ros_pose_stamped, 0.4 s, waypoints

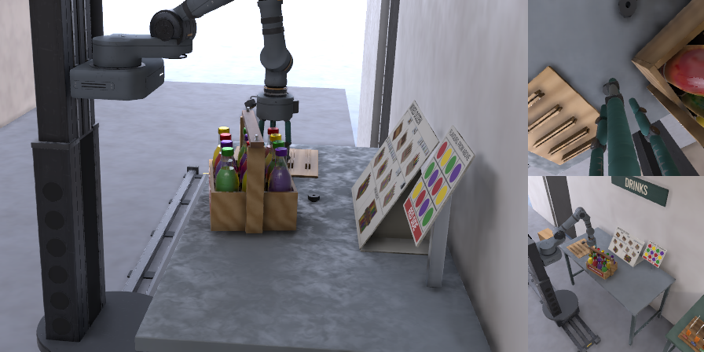R 511 -46 53, 0 0 -100, 16 -99 0, 56. Base. Camera 681 -1989 660, -9 95 -31, 99 11 3
pose: {position: {x: 0.5114, y: -0.0460, z: 0.0534}, orientation: {x: 0.997, y: 0.082, z: -0.001, w: 0.001}}
gripper: {position: 0.0557}
base: {forward: 0.0000, left: 0.0000, turn_left: 0.000}

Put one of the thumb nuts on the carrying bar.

pose: {position: {x: 0.5201, y: -0.0328, z: 0.0545}, orientation: {x: 0.997, y: 0.082, z: -0.002, w: 0.002}}
gripper: {position: 0.0439}
base: {forward: 0.0000, left: -0.0001, turn_left: 0.000}
